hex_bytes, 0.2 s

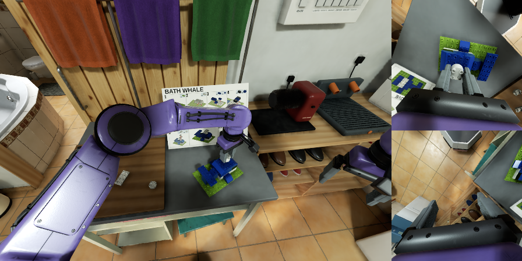R 397 396 190, 0 100 0, -82 0 57, 94. L 127 524 384, 0 100 0, -83 -1 -56, 30. Base. Camera 633, 0 70 71, 100 0 0

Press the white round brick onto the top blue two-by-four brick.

8008008008008008000007FD800837800800800FFF800800800
